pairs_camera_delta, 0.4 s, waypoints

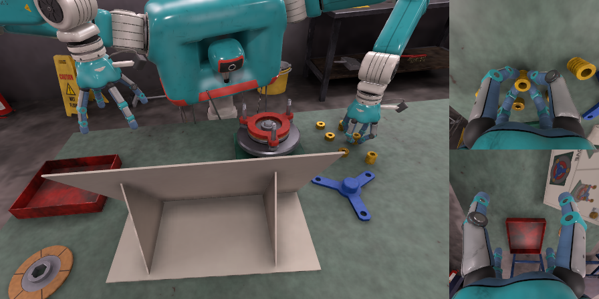R -242 -81 541, 8 75 65, -67 53 -52, 126, tips 0 -73 123, 72 0 123, 0 72 123, -72 0 123. L 388 -35 722, 9 76 65, 56 50 -66, 18, tips 0 16 122, 19 0 123, 0 -16 123, -13 0 122. Base. Camera 490, -9 -76 -64

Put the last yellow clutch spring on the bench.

R: position x=+0 y=+0 z=+0 | L: position x=+0 y=+0 z=+0 rotation rx=+0.0 ry=+0.0 rz=-0.1 grip=+5 thumb thumb_x=+0 thumb_y=+3 thumb_z=+0 index index_x=+3 index_y=+0 index_z=+0 middle middle_x=+0 middle_y=-3 middle_z=+0 ring ring_x=-3 ring_y=+0 ring_z=+1 | base forward=+0 left=+0 turn_left=+0.0
